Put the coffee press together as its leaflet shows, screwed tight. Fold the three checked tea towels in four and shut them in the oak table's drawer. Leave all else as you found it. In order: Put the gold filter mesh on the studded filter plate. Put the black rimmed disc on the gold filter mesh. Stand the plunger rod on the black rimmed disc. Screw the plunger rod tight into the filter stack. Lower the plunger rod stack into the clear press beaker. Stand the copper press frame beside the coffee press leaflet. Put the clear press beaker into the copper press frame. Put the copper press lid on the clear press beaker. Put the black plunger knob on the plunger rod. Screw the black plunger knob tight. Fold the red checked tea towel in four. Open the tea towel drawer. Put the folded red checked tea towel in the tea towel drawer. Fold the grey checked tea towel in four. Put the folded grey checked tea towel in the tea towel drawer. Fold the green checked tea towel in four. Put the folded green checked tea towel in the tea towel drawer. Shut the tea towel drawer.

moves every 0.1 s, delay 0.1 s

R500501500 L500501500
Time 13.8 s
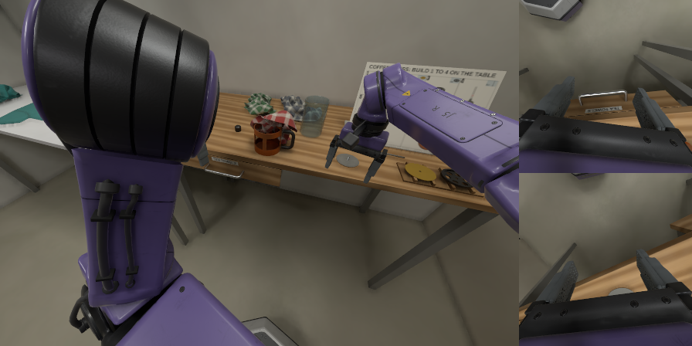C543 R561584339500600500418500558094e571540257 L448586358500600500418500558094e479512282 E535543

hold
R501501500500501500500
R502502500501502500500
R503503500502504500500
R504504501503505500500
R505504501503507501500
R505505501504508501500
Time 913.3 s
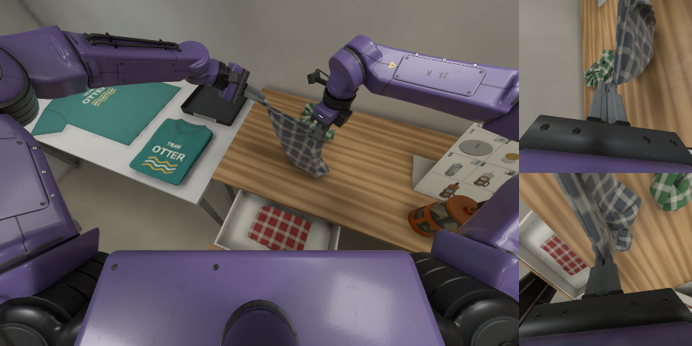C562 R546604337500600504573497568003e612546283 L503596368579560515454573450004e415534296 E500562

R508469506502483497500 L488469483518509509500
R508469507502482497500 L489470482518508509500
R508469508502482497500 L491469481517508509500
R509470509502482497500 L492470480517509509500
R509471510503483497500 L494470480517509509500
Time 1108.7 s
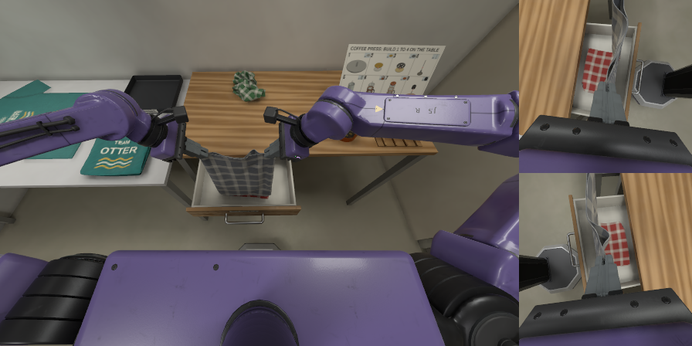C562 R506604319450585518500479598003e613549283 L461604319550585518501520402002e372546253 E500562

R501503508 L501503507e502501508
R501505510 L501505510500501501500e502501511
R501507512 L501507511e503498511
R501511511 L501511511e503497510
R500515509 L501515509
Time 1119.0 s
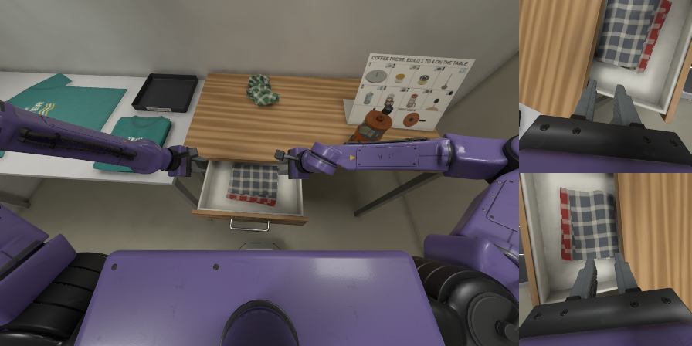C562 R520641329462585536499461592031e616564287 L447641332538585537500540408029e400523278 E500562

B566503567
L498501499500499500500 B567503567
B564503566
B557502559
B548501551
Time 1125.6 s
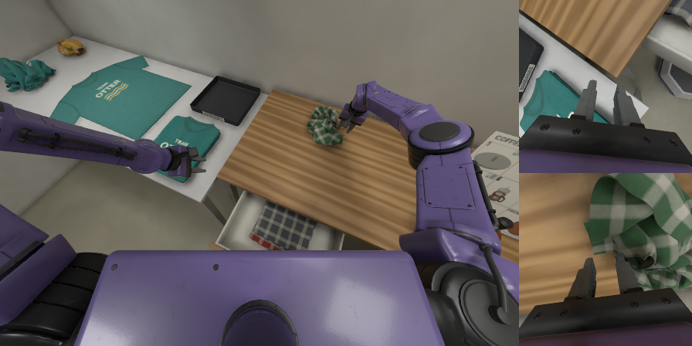C562 R600658391508598516412500547034e593575303 L447641331538585536500539408029e400523276 E500562

R500510500
R500514500
R500516500499500500500
R501517500
R500518499
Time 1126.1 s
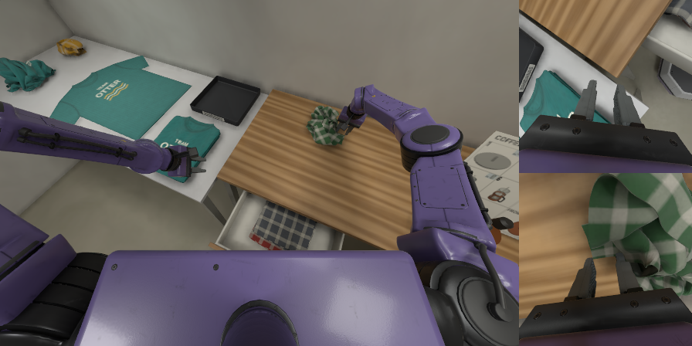C562 R600662391508598515412500547034e592578303 L447641331538585536500539408029e400523276 E500562

R500517500
R500513500
R500509500
R500505500
hold
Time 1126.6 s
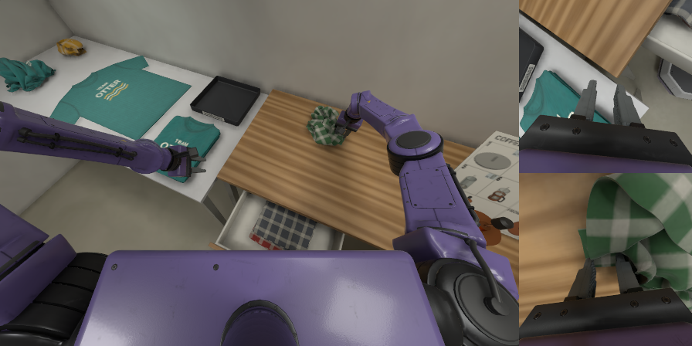C562 R600668391508599515412500547034e588584304 L447641331538585537500539408029e400523276 E500562

R500503500500500500497
hold
R501503500500500499496
hold
hold
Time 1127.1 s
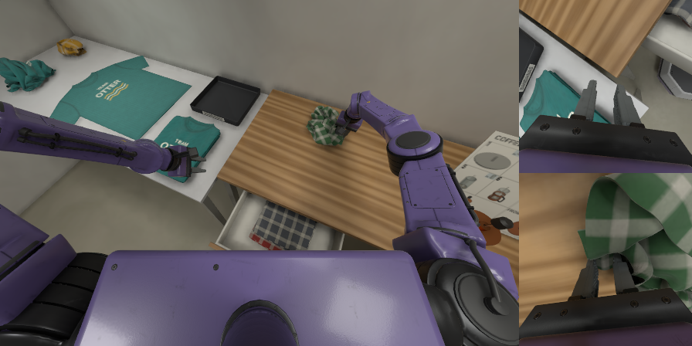C562 R600668391508598516412500547027e588584304 L448641331538585537500539408029e400523276 E500562

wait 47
R501503500499500500493
hold
hold
hold
hold
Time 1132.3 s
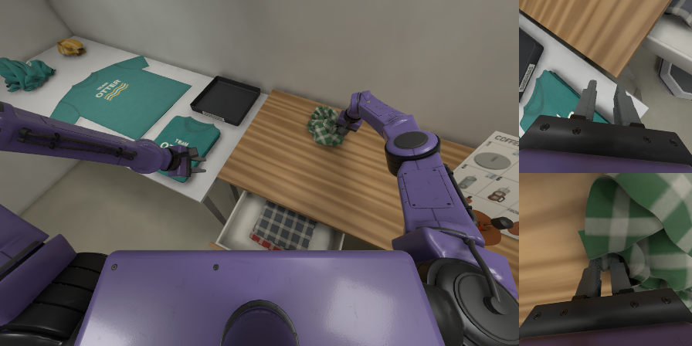C562 R600668391508599515412500547020e587584305 L448641331538585537500539408029e400523276 E500562

R501503499500500499494
hold
R501503499500500500497
hold
hold
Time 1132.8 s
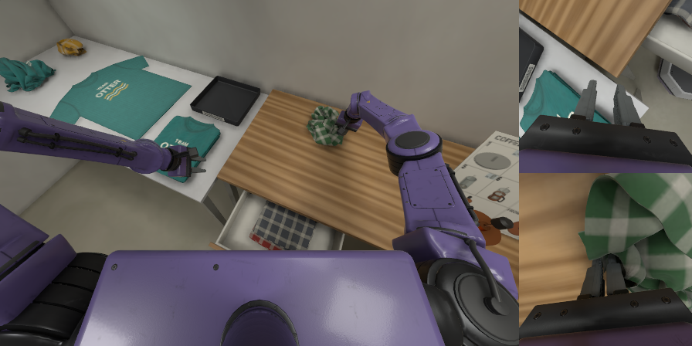C562 R600667391508599515412500547011e588584305 L448641331538585537500539408029e400523276 E500562

hold
R501503500500500499497
hold
R500503500500500499495
hold
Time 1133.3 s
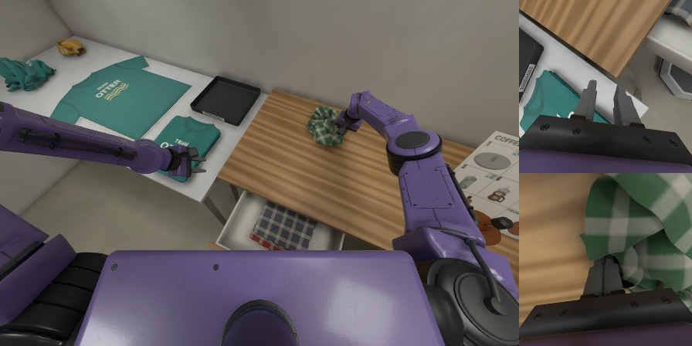C562 R600667391508598515412500547002e588584305 L448641331538585537500539408029e400523276 E500562

hold
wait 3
R502500499
R503496497
R505490495
R506483493
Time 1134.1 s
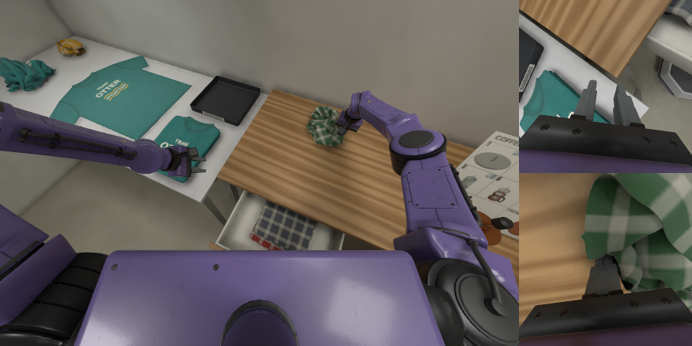C562 R600667390509598515412500547002e589583304 L447641331538585536500539408029e400523276 E500562

R509481490
R510481488499499501500
R511483485
R511485483
R510487480500500500500
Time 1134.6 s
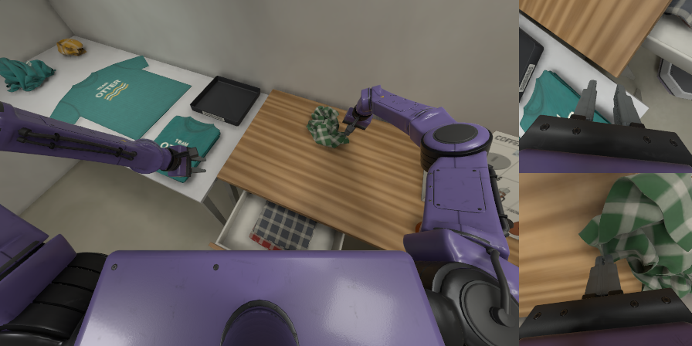C562 R604659386508599515411500546002e598574300 L447641331538585536500539408029e399523276 E500562

R508488477
R507489474
R507491471
R506493469
R506494467
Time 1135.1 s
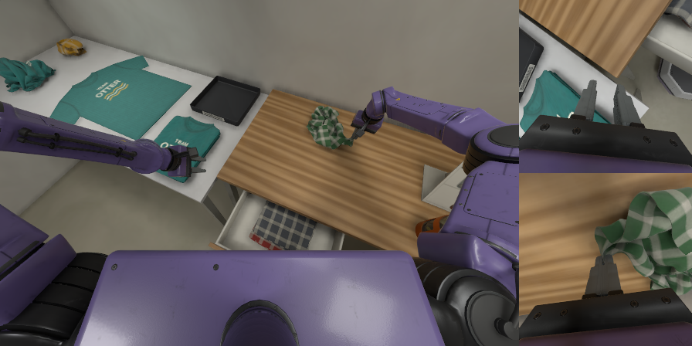C562 R608654375508598516411500546002e610566292 L447641331538585536500539408029e399523276 E500562

R505496467
R504498469
R503500475
R502500482
hold
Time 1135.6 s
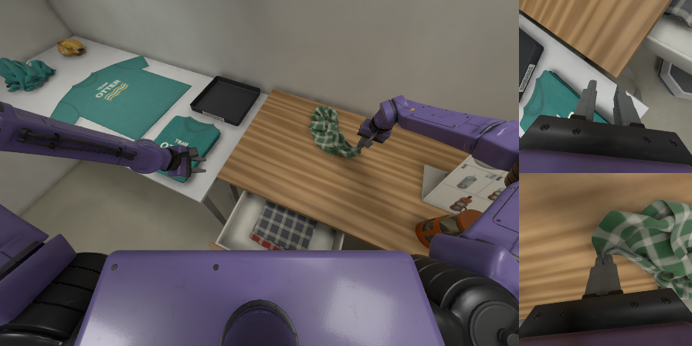C562 R609652363508598516411500546002e619562280 L447641331538585536500539408029e399523276 E500562

R500501496
hold
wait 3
R500501498500502500500
R500501496500504500500
R499502492499507501500
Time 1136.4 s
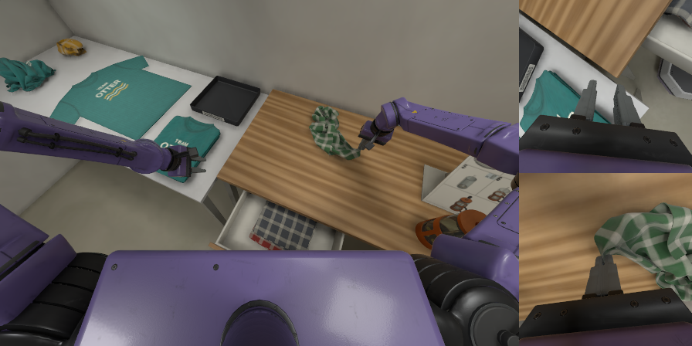C562 R610652360508599515412500547002e621561278 L447641331538585536500539408029e400523276 E500562

R498502489499510501500
R497503484499513501500
R496503480499517501500
R495504477498519502500
R494504475498521502500
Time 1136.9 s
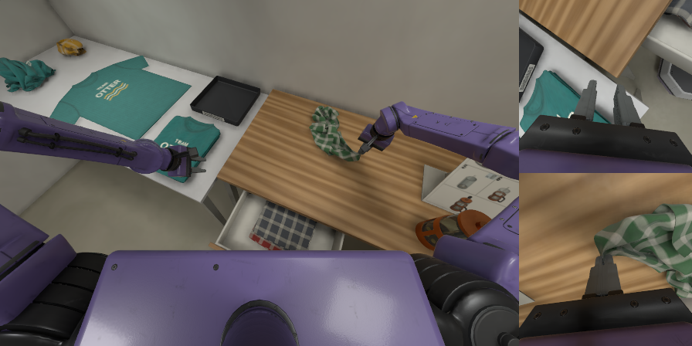C562 R609653354509599513422499562002e623561275 L447641331538585536500539408029e400523276 E500562

R494504474498522502500
R493505473498523502500
R493505472498524502500
R492504472498524502500
R491504472498524502500
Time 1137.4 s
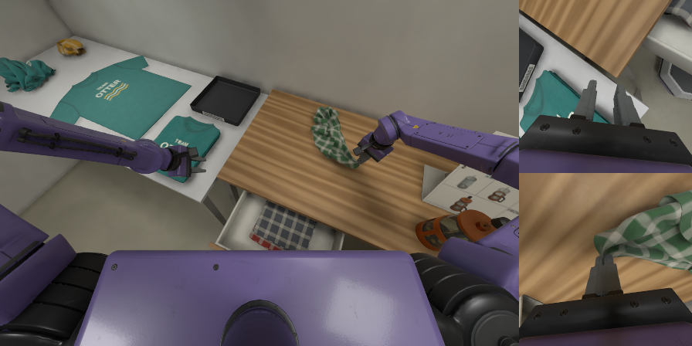C562 R606654343509599507447499585002e626562270 L447641331538585536500539408029e399523276 E500562

R491504472498523502500
R490504472498523503500
R490504472499523503500
R490504473500523503500
R489504473500523503500
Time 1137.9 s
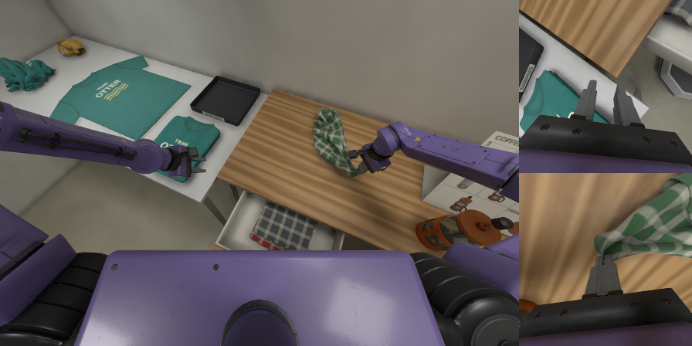C562 R601655331507600502479499598002e629564262 L447641331538585536500539408029e399523276 E500562

R489504472500523503500
R488503473500523503500
R487503473499523502500
R487503473499523502500
R488504474500522502500
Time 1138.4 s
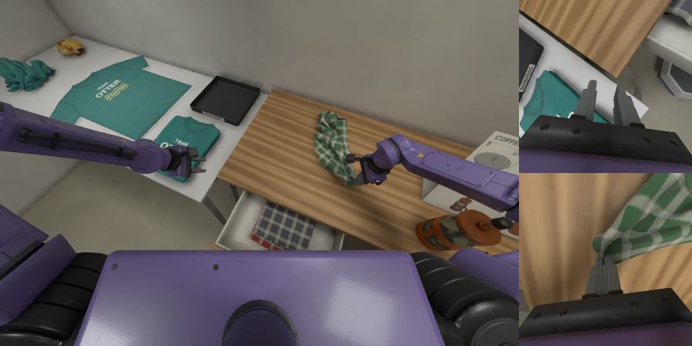C562 R596656319503600500514499599002e633569252 L447641331538585536500539408029e399523276 E500562

R489503476500520503500
R490503480500517502500
R491502483500514502500
R493502488500510501500
R496502492500507501500
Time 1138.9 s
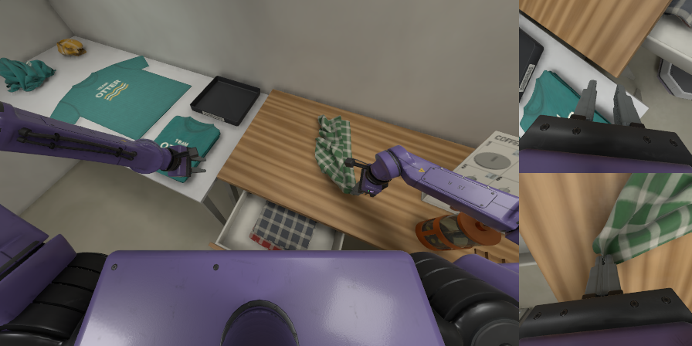C562 R592657310500600500540500592002e634575244 L447641331538585536500539408029e399523276 E500562

R498501496
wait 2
R500501500
hold
L501501500500500500508
L505501501500500499500
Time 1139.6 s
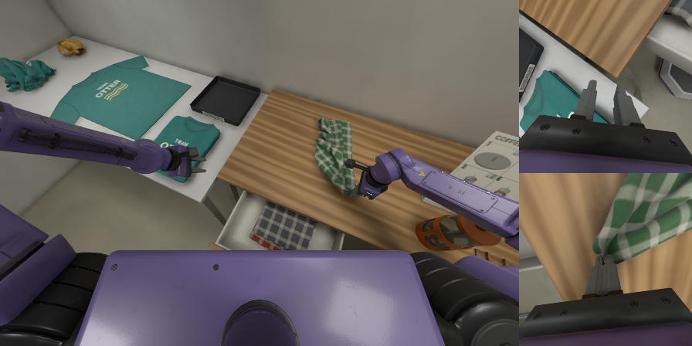C562 R591657309500600500544500590002e634577241 L447641331538585536500539408029e400523276 E500562

L511501501499499498500
L522501503498499496500
L533500505497498494500
L545500507496498492500
L553500508495497491500
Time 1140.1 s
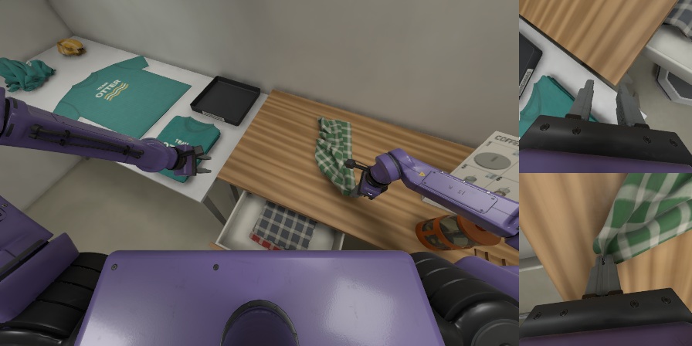C562 R591657309500600500544500590002e634577241 L454641332541584535503537407037e402524279 E500562

L559500509494497490500
L562500509494497489500
L563500509494497489500
L563500509494497488500
L563499509494497488500
